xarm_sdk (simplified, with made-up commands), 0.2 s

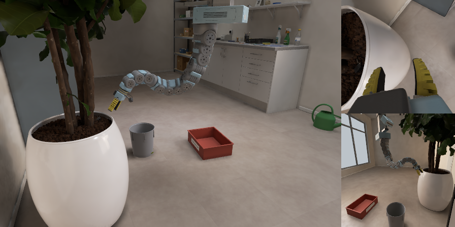R 617 394 628, 42 38 -83, 33 -91 -25, 70. Base. Camera -375 1509 1150, 41 -84 -36, -90 -44 -1
arm.set_servo_cartesian([617.1, 393.5, 627.5, -163.5, -30.2, 11.7])
arm.set_gripper_position(650)
base.move(0.0, 0.0, 0.0)

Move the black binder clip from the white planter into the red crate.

arm.set_servo_cartesian([603.4, 424.8, 652.5, -167.4, -31.6, 22.2])
arm.set_gripper_position(645)
base.move(-0.1, 0.1, 0.0)
